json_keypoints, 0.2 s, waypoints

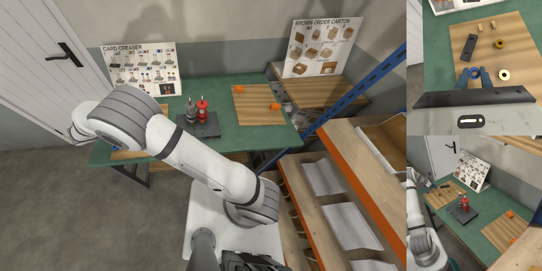R 353 612 69, 64 4 -77, 6 -100 0, 26. Base. Camera -8 157 646, 53 5 -85, 9 -100 0
{"arm": {"points": [275.8, 608.1, 160.9, 351.5, 635.5, 68.9, 354.3, 589.2, 69.1]}, "base": [0.0, 0.0, 0.000]}

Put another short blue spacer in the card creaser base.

{"arm": {"points": [287.6, 568.4, 191.7, 364.0, 582.4, 99.8, 365.2, 562.4, 99.8]}, "base": [-0.1, 0.0, 0.000]}
